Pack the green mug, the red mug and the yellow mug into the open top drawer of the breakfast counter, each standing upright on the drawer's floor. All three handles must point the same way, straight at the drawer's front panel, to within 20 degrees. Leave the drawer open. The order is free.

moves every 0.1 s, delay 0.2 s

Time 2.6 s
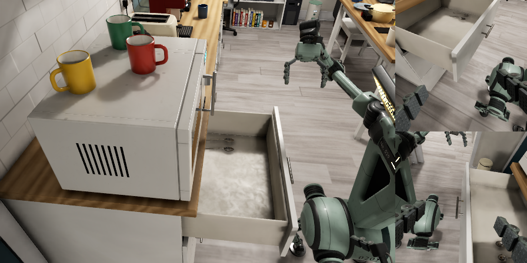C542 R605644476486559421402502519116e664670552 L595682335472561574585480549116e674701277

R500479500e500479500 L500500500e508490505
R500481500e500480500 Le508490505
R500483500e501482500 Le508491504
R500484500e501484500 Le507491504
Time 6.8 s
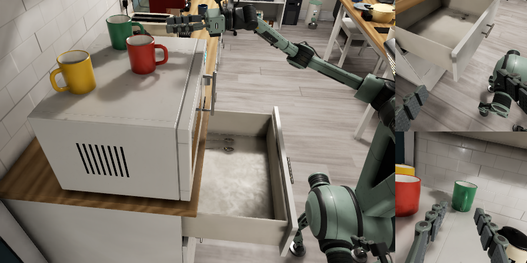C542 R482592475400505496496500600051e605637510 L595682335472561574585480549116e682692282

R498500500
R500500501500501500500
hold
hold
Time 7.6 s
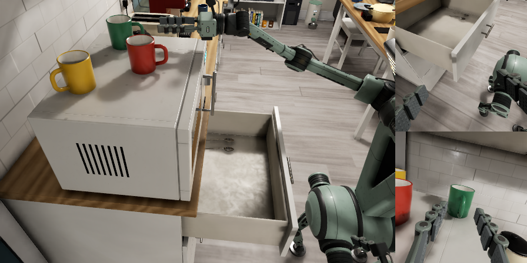C542 R478592475400502499499500600051e604637507 L595682335472561574585480549116e682692282

R478502502500498500500
R475503502500497500500
R476503503
R480502502500498501460
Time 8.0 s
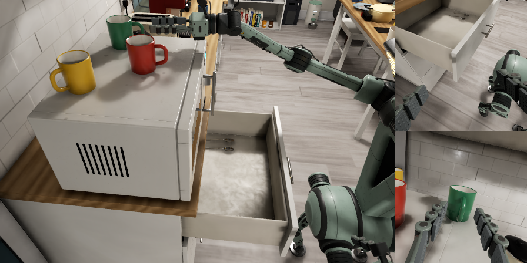C542 R469593476400502495495500600051e601634499 L595682335472561574585480549116e682692282

R487501501500498501460
R492500502500499500460
hold
R499500499500500500460
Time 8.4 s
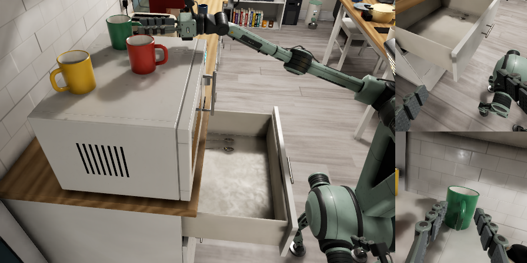C542 R463594476400502492492500600048e599631491 L595682335472561574585480549116e682692282

R500501500500501500469
hold
R500500500500500500500
R500500500
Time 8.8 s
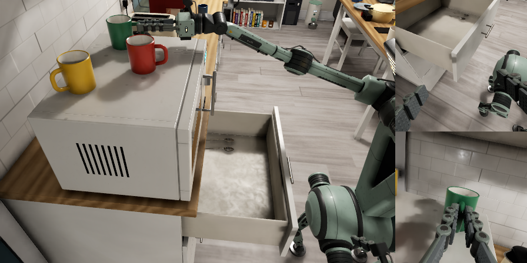C542 R462594476400502493493500600011e599631491 L595682335472561574585480549116e682692282

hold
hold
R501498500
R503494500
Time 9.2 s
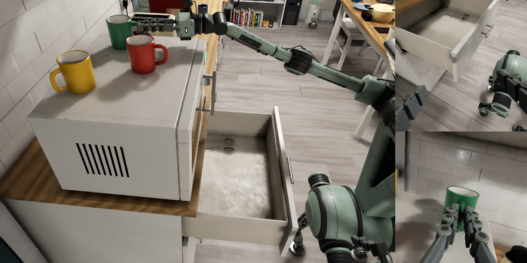C542 R462594476400502492492500600010e599631491 L595682335472561574585480549116e682692282

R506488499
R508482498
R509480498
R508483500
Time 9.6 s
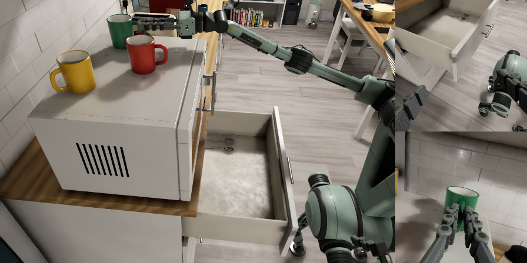C542 R464590476400502492492500600011e599629491 L595682335472561574585480549116e682692282

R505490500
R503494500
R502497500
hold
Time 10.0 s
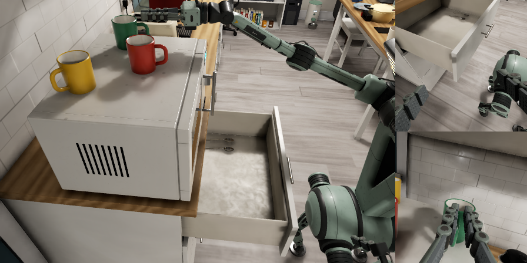C542 R467584476400502492492500600000e600627492 L595682335472561574585480549116e682692282

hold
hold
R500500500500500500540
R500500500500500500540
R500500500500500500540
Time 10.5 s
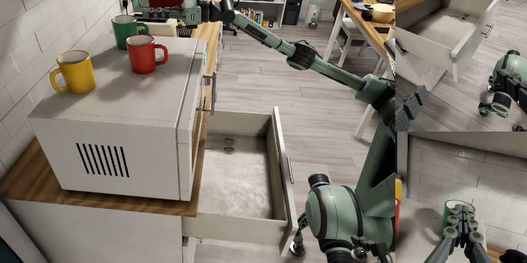C542 R467584476400502492492500600000e600627492 L595682335472561574585480549116e682692282

R500500500500500500540
R500500500500500500540
R500500500500500500540
R500500500500500500534
hold
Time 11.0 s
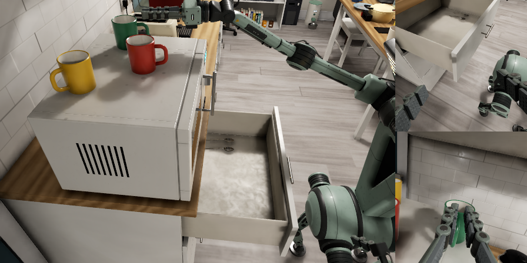C542 R467584476400502492492500600026e600627492 L595682335472561574585480549116e682692282

hold
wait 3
R500502500
R499506499
R498511500500501500500
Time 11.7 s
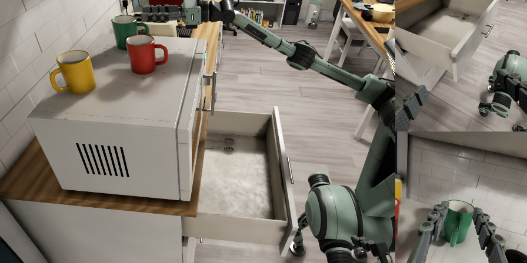C542 R467584476400502492492500600046e600627492 L595682335472561574585480549116e682692282

R497515500500502500500
R497517499500502500500
R497517499500502500460
R498512499500501500460
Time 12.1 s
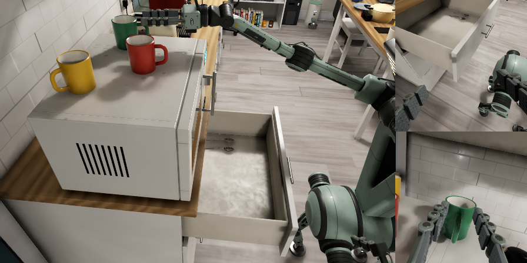C542 R466590476400502495495500600046e600631494 L595682335472561574585480549116e682692282

R499508499500501500460
R500504500
hold
R500500500500500500460
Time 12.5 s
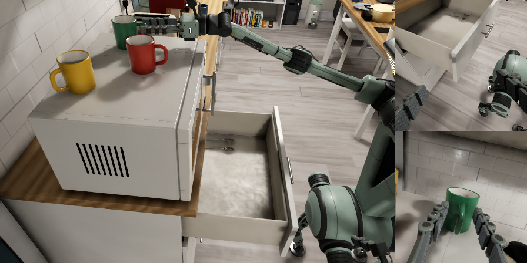C542 R466594475400502496496500600044e600633496 L595682335472561574585480549116e682692282

R500499500500500500466
hold
hold
hold
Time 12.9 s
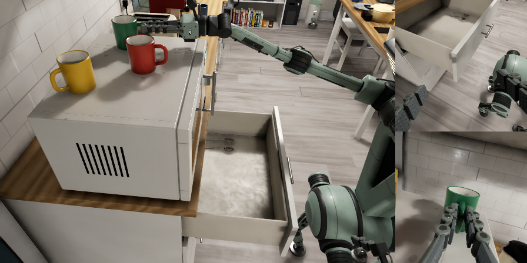C542 R466594475400502496496500600010e600633496 L595682335472561574585480549116e682692282

hold
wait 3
R501497500
R503495500
R505491500
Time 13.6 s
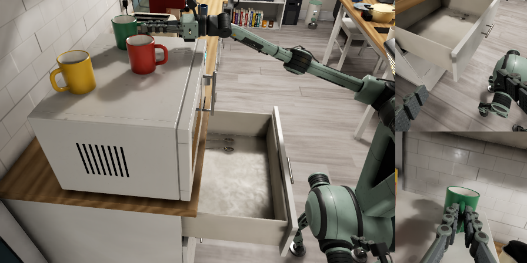C542 R466594475400502496496500600010e600633495 L594682335472561574585480549116e682692282

R506487500
R506486500
R506487500
R505490500
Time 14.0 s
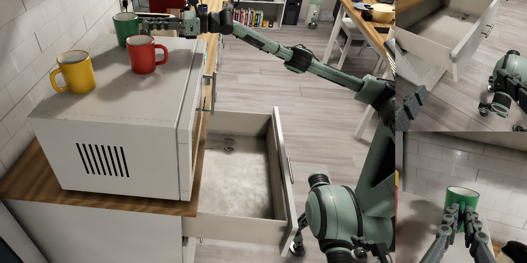C542 R468590475400502496496500600010e600631496 L594682335472561574585480549116e682692282

R503493500
hold
hold
hold
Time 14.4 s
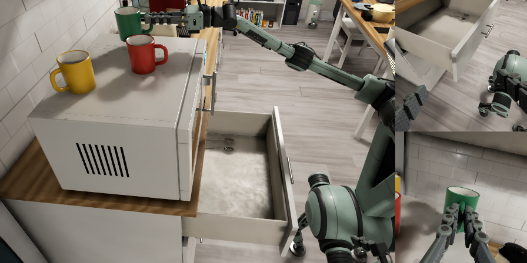C542 R469587475400502496496500600010e601630496 L594682335472561574585480549116e682692282

R505499499500499501500 L496501500
R512498498500498501500 L491502499501500501500
R521497496500496501500 L484503499502499503500
R531496494500495501500 L476505499503499504500
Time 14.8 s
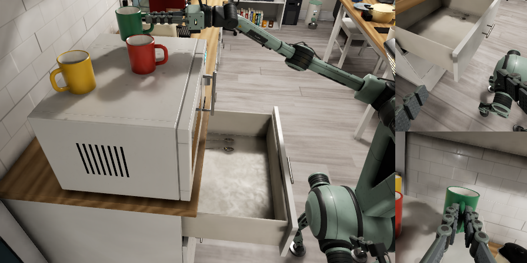C542 R471587475400502495495500600010e602631499 L592682335472561574585480548116e681691281

R540495492500493501500 L466507498504499505500
R547495490500492500500 L458509498505498505500
R550495489500491500500 L454510497505498506500
R550495489500491501500 L452510497505498508500e479487494
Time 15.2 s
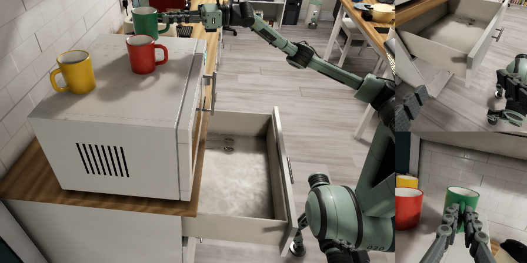C542 R488585472401502486486500599010e608636514 L578685334467554577586483548116e675689279

R550495490500491501500 L451510497505497508500
R551494489500491500500 L451510497504496508500
R551494489500491500500e522502523 L451508498503496508500
R550495489500492500500e524499522 L452506500503496507500
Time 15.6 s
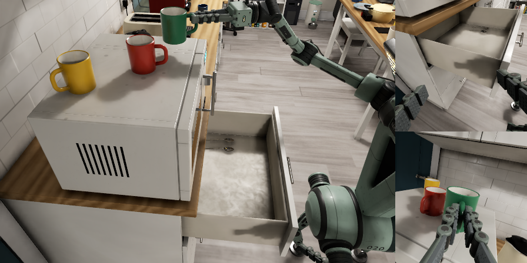C542 R510583468404502473473500596010e617639526 L557690333460545580586488550116e664682277

R549498489500492500500e523502520 L456499504500494505500
R546503488500491500500 L461491508497492503500
R542510486499491501500 L465482514494491500500
R536520485499492501500 L469477519492490497500e470494507
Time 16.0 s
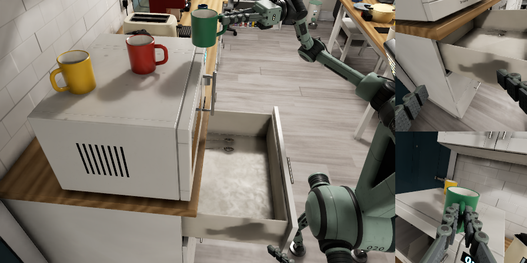C542 R534584462408502460460500592010e627640535 L536689335451543576582495557116e651679277

R530529483500492500500 L473472522490490495500e464498512
R526535482500492500500 L476469524490489494500e459498516
R524539481500493500500 L476466525490489493500
R524541480500493500500 L476466525489489492500
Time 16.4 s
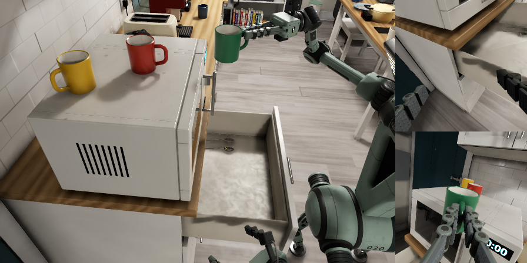C542 R547597455413501450450500587010e635647542 L524677344445557561573497569116e635677282

R522541481500493500500 L476466525490489492500
R519542482500494500500 L477466525490489492500
R513544482500495500500 L481469526491488491500
R507546482e508518503 L487472529492488492500
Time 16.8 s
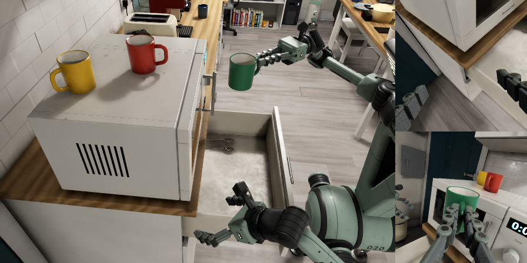C542 R556616447418502443443499582010e643656546 L514663355445573542560499580116e611670296

R502547483499498500500 L497477532494487493500
R498548484 L505482534495486493500
R496549484 L514488537496485493500
R496549484 L521493540498485494500
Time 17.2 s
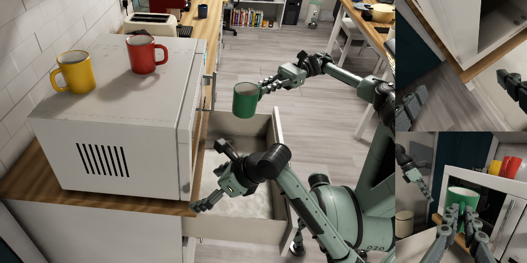C542 R557637439420501441441500581010e644666545 L513653369448582524542501591116e597658311

R496548484e497532490 L526494541498485495500e488480522
R496546485e499539486 L527495541498484494500e491468520
R497541487e501546482 L527495541499484494500e492462520
R497534489e504545480 L528495542500484494500e495460524
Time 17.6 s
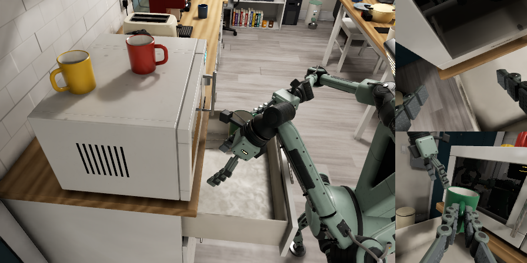C542 R555655433420501441441500580010e643682540 L523651385451586510522501597116e591648321

R498524492e505533484 L528495542500484493500e496459527
R499514495e504520489 L527495541501484493500e499459531
R500506498e502510495 L526495540501485494500e502460531
Re501504498 L525495537501486495500e505461531
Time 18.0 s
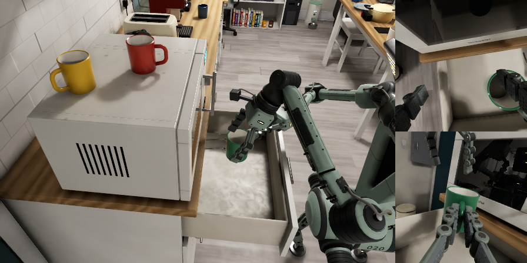C542 R554667430420501441441500580010e645697534 L535649404458591498498501600116e589630333

L522496532501488495500e506468528
L517497526502490496500e506476523
L511498517501493497500e505484516
L507498510501496498500e503491510
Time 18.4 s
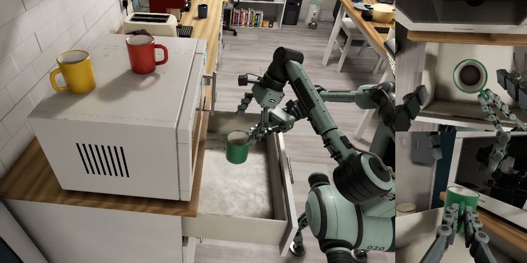C542 R554667430420502441441500580010e645697533 L544648419466594492477500597116e591616346

L504499505e502495503
hold
hold
hold
